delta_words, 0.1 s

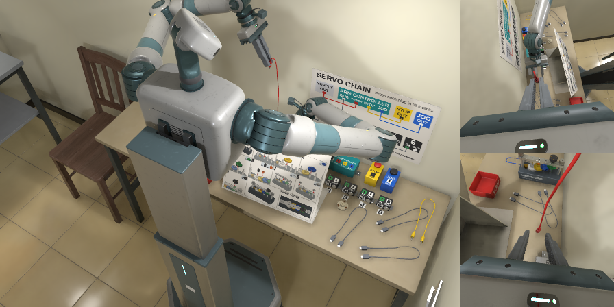R 123 1387 1326, -48 82 31, 54 0 84, 43. L 66 1032 1357, 38 90 -23, -53 1 -85, 11. Base. Camera 1528, -6 75 66, 100 8 0

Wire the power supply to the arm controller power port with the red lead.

R left 15 away 10 tipaway 0 close 15 L left 1 close 11 B500500500
